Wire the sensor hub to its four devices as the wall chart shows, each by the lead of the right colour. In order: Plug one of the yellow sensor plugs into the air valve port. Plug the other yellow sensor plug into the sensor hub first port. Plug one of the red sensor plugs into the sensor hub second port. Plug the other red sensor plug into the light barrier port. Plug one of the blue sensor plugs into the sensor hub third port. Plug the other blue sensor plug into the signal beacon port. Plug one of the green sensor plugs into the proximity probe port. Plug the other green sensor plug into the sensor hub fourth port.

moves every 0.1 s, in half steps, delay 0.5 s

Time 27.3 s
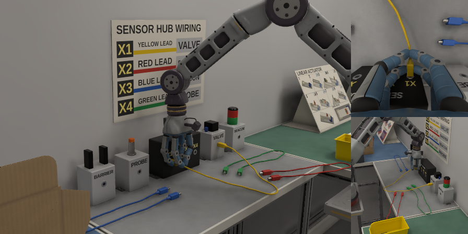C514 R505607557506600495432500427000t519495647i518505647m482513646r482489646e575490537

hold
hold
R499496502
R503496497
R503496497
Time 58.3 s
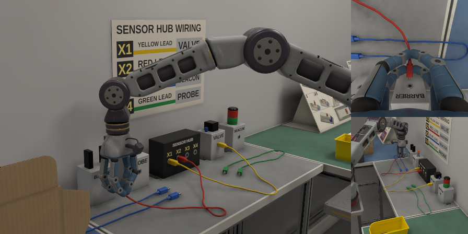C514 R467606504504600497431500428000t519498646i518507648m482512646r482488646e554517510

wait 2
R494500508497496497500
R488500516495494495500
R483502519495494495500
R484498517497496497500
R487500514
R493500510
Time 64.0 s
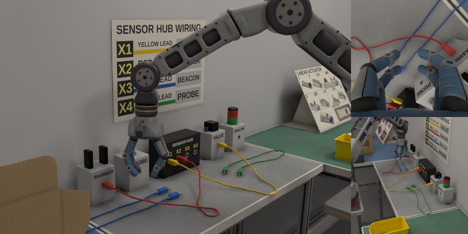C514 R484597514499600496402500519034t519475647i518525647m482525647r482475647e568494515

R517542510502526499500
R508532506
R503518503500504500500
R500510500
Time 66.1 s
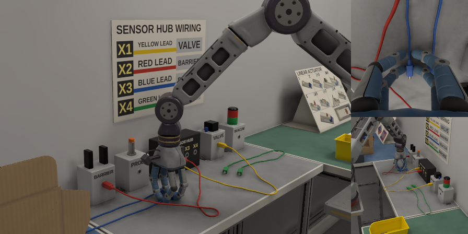C514 R497619520499600499433500574007t519488647i518511647m482514647r482485647e568494518

Rt500503499i500494498m500498499r500502499
Rt500512494i500483491m500484494r500516494
Rt500522488i500470482m500472486r500529486
Rt500528483i500462474m500464479r500536479
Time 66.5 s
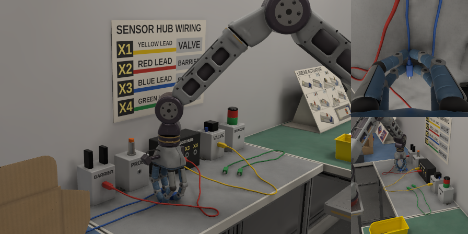C514 R497619520499600499433500574000t519492647i518508648m482515647r482485647e568494518

hold
hold
R500492500
R500482500i500465475
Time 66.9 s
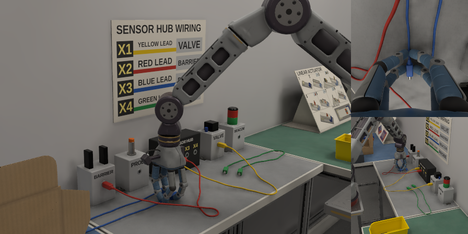C514 R497619520499600499433500574000t519492648i518507648m482513647r482487647e568494518

R502462501500498500500
R504446507500492500500
R511434516500482500500
R518434526500470500500
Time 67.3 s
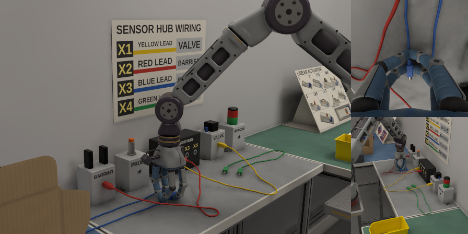C514 R497619520499600499433500574000t519496646i518504647m482512646r482488646e568494518

R527440538498456501500
R535454550498444501500
R540472559498434501500
R543486565498428501500
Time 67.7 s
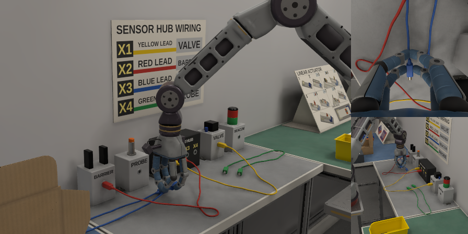C514 R498610521499600499430500571000t519496646i518505647m482512646r482488646e572490518

R547496570500426500500
R547498572500424500500
R547502572498424501500
R547504572498424501500
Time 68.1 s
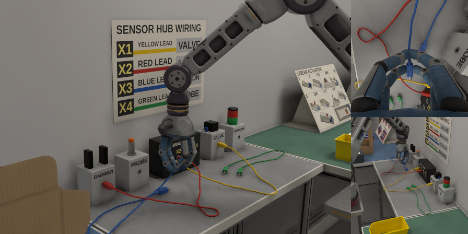C514 R504599530499600498410500544000t519496646i518505647m482512646r482488646e580482522

R545508572500428500500
R540514570499432498500
R533522559499442498500
R528526546499454498500
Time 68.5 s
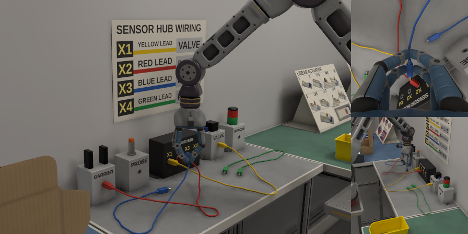C514 R513598545500600497400500491000t519496646i518505647m482512646r482488646e585478529

R519528530500468500500
R510526520502480499500
R505518509
R501512502
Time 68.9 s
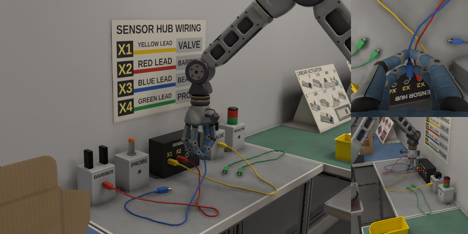C514 R522600560502600496417500444000t519496646i518505647m482512646r482488646e589477536

hold
hold
hold
hold
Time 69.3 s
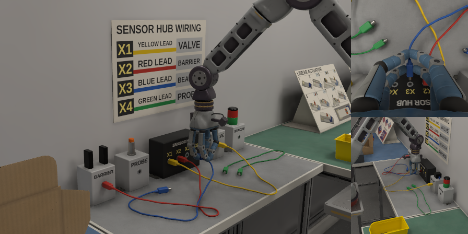C514 R526605566504600496430500428000t519496646i518505647m482512646r482488646e588479541

R494498508498500499500
R487498514495498495500
R484500517495498495500
R484500517497500497500
R487500514
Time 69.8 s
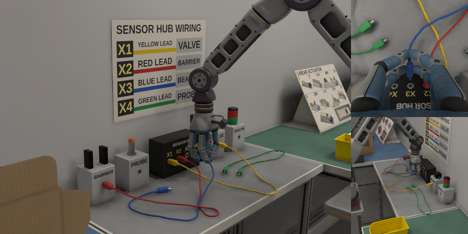C514 R526606566504600497430500428000t519496646i518505647m482512646r482488646e587480541

R490502509
R493502506
R493502506
R495500505
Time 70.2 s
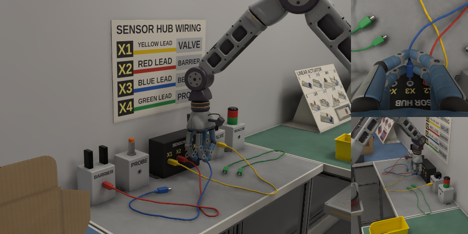C514 R524606568506600494431500428000t519496646i518505647m482512646r482488646e585482543

R495500505
hold
hold
hold
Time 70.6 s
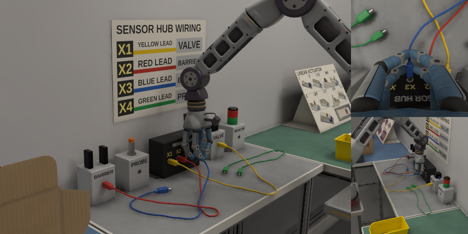C514 R521606570507600494431500428000t519496646i518505647m482512646r482488646e583484544

R493498506
R488496510
R487498514
R485498515
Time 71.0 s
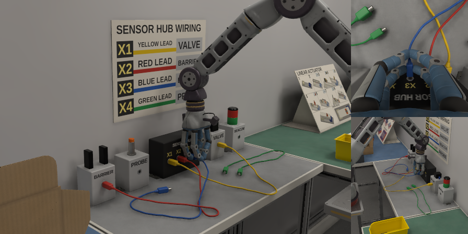C514 R521607571507600493431500428000t519496646i518505647m482512646r482488646e583485545

hold
hold
hold
R499498502
R503498497
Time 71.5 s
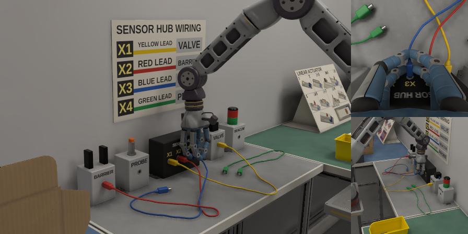C514 R520606571508599493431500428000t519496646i518505647m482512646r482488646e582486545

R503498497
hold
hold
R502498499t500521487i500468478m500468482r500531482
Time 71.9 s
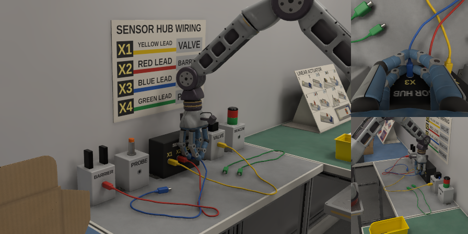C514 R519607572508599493431500428000t519496646i518505647m482512646r482488646e582486546

R500498500t500508494i500484489m500482491r500518491
Rt500492499i500505497m500499498r500501498
Rt500487500i500513499m500505500r500494500
Ri500515501m500505500r500494500
Ri500511502m500505501r500494501
Rt500498501i500504501m500502501r500498501
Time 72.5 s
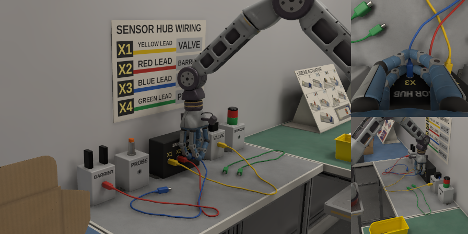C514 R519607572507600494431500428000t519496646i518505647m482513646r482488646e582486545

hold
Rt500497500i500502500m500502500r500499500
R502496499t500494500i500505500m500505500r500495500
R503492495t500493500i500507500m500506500r500493500
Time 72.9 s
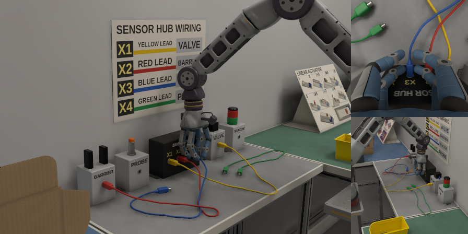C514 R519606572507600494431500428017t519483646i518516646m482517646r482483646e582486545

R504482491500502500500i500505500
R502474485500508500500
R499468473500518500500
R492468463500528500500
R482472449501542502500m500501499
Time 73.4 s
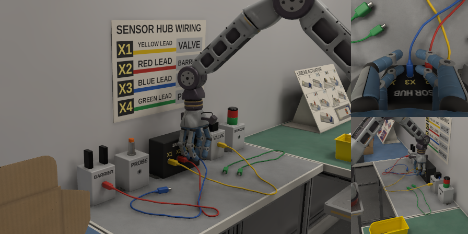C514 R520606572507600494431500428026t519479647i518521647m482521647r482479647e582485545

R472480439502554501500
R465488433502564501500
R460494430502570501500
R455498430502572501500
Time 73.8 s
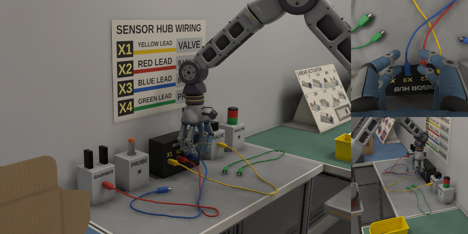C514 R520600567506600493425500434033t519475647i518525647m482525647r482475647e585482543

R454500432504572499500
R451502437504572499500
R450506439502572499500
R449516444502572499500
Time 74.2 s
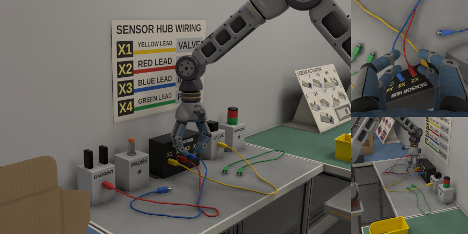C514 R514597555502600494405500470034t519475647i518525647m482525646r482474647e586480536

R449526450502568499500
R453538457502560499500
R460544468502550499500
R469546480502536499500
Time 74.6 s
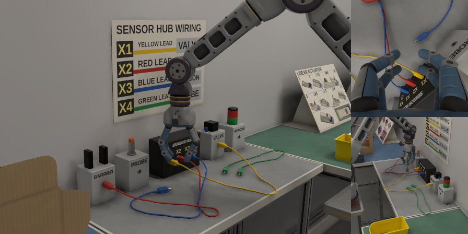C514 R504597541500600496402500521034t519475647i518525647m482525646r482474647e581481529

R478542488502524499500
R487532497500514500500
R492520502
R495508504
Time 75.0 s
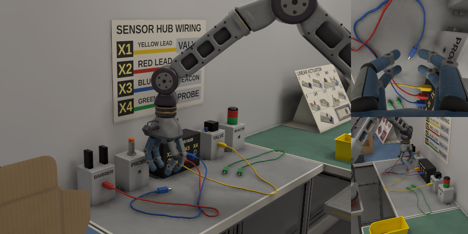C514 R494603531499600498422500563034t519475647i518525647m482525646r482474647e574488523

hold
R501500502
hold
hold
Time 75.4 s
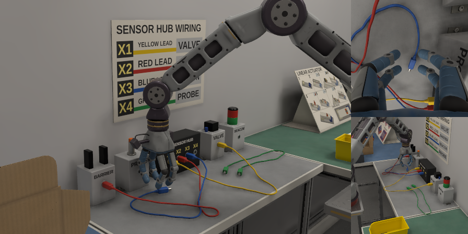C514 R489611529500600499433500574034t519475647i518525647m482525646r482474647e568495522

hold
R499510504502508501500t500504500i500497500m500497500r500505499
R499522511505516505500t500505500i500495500m500496500r500506499
R501532510507516504500t500505500m500496500r500506500
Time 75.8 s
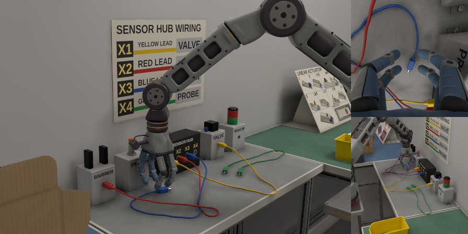C514 R489611529499600499433500574034t519475647i518525647m482525646r482474647e567496522

R500530508505512503500t500505500i500495500m500496500r500505500
R499526504502506501500t500505500i500495500m500496500r500504500
R501516502t500505500i500495500m500496500r500505500
R501508498501500498500t500505500i500495500m500496500r500505500
R501504498501500496500t500505500i500495500m500496500r500505500
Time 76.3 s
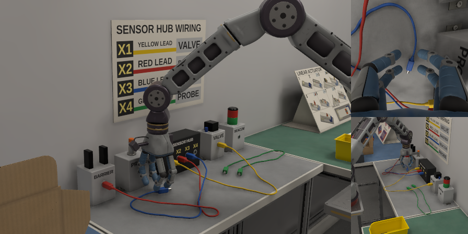C514 R489613530498600501437498578029t519478647i518523647m482524646r482478646e567496522

R499502498498500494500t500505500i500495500m500496500r500505500
R500500500496500495500t500505500i500495500m500496500r500505500
R500500500497500497500t500505500i500495500m500501500r500501500
R502500499497500497500t500505500i500495500m500501500
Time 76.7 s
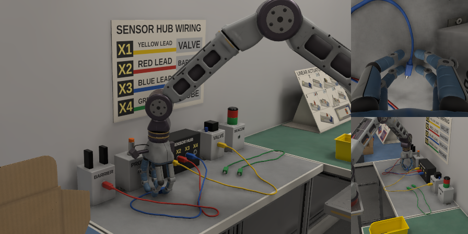C514 R489619531497600503441495581017t519484647i518517647m482519646r482483646e565498522

R500500500498500499500t500505500i500494500r500500499
Rt500505500i500494500
Rt500506500i500493500
Rt500504498i500496498m500498499r500502499
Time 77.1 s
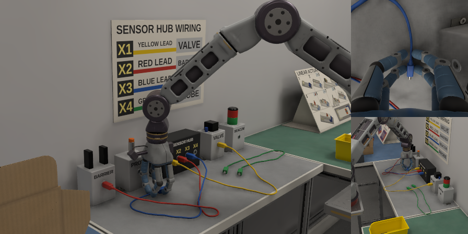C514 R489619531500600503441498581006t519490647i518512647m482516647r482487647e564500522

Rt500513493i500482491m500484494r500516494
Rt500523487i500469482m500471487r500529486
Rt500528482i500461474m500464480r500535479
Rt500528483i500462475
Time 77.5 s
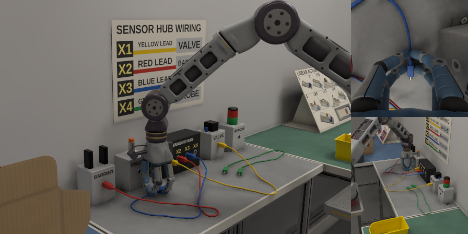C514 R489619531501600501441500581000t519493648i518509648m482517647r482487647e564500523

Rt500526484
Rm500466481
R500498500
R501482498
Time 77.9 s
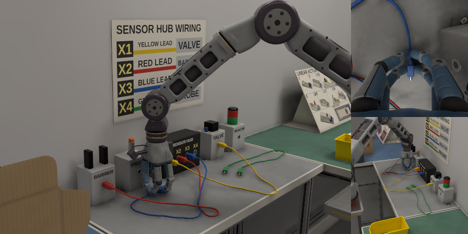C514 R489619531501600501441500581000t519494648i518509648m482515646r482489646e564500523

R503460497
R508420498500498500500
R516388504500494500500
R529360515498488501500
R544356529498480501500
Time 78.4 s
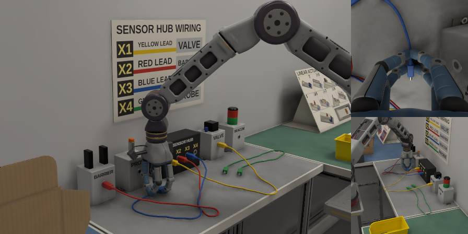C514 R489619531501600501441500581000t519496647i518506647m482514646r482490646e564500523

R562372545498468501500
R577402559498460501500
R590442574498452501500
R598472581498448501500
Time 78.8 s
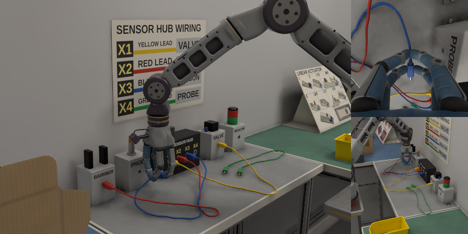C514 R491604531501600501440499580000t519496647i518507647m482514646r482490646e570492522

R601490586498448501500
R599496586496448501500
R598500589496446501500
R598500591498446501500
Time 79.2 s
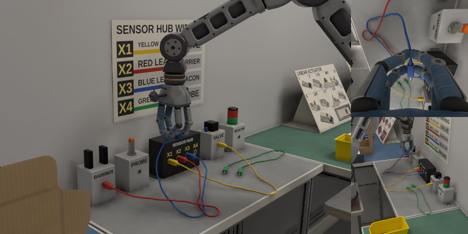C514 R503578540500600500425500566000t519496647i518506647m482514646r482490646e588476525

R597498593498446501500
R593498594498446499500
R592500597498446499500
R592500599498446499500
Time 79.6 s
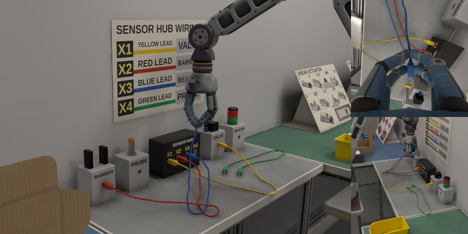C514 R523574557499600497406500533000t519496647i518506647m482514646r482490646e603467531

R591502601498446499500
R587510602499446496500
R582532599499448496500
R579556594499452496500
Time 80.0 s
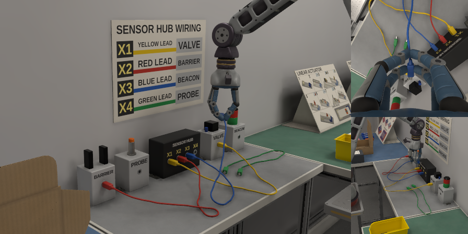C514 R543574577500600494400499495000t519496647i518506647m482514646r482490646e613464538

R565582582499460498500
R548600567499468498500
R530606548499476498500
R517598531502486499500
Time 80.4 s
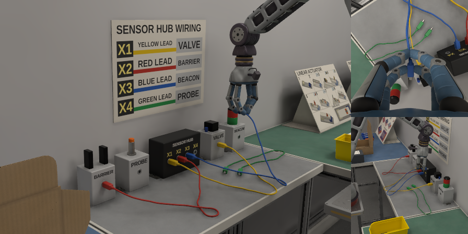C514 R562575598503600492409499458000t519496647i518506647m482514646r482490646e619464546

R504570515502494499500
R498544507
R496520501
hold
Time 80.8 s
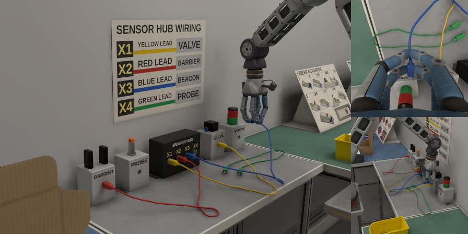C514 R576590615506599492426499433000t519496647i518506647m482514646r482490646e617471560

hold
hold
R496500507502498501500
R490500515505498505500
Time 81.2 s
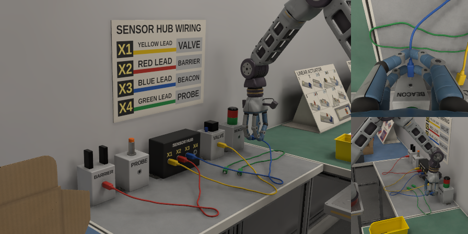C514 R578605619507599492430500428000t519496647i518506647m482514646r482490646e612478569

R486500518505498505500
R486500516
R487502514
R492502508
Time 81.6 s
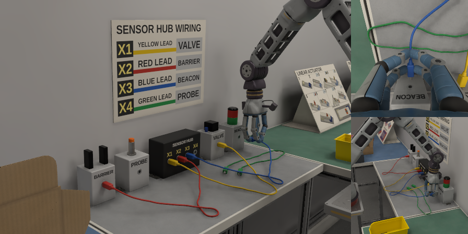C514 R578606619507599493430500428000t519496647i518506647m482514646r482490646e612478569

R493502506
R493500506
R495500505
R497500505
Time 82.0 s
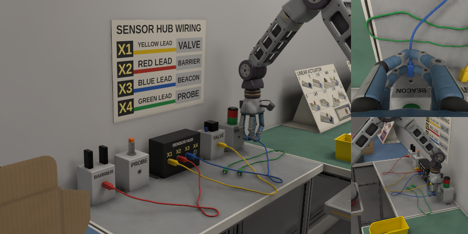C514 R575606623505600496431500427000t519496647i518507647m482514646r482490646e612479570

hold
R499498502
hold
hold
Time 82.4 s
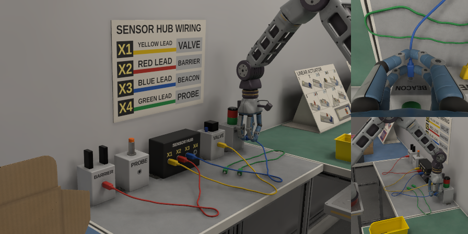C514 R573607624505600495431500427000t519496647i518507647m482514646r482490646e610480571

hold
R493498506
R491498511
R487498514
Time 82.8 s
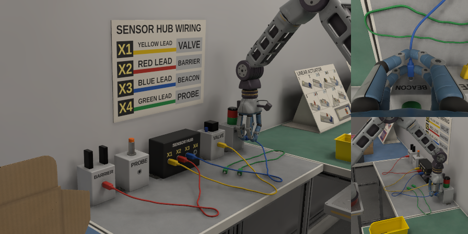C514 R573607625505600495431500427000t519496647i518507647m482514646r482490646e610481571

R485498515
hold
hold
hold
R499498502
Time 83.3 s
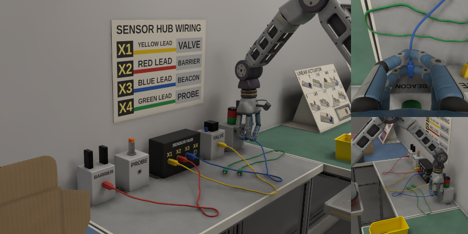C514 R572607625506600495431500427000t519496647i518507647m482515646r482490646e610481572

R503498497
R503498497
hold
hold
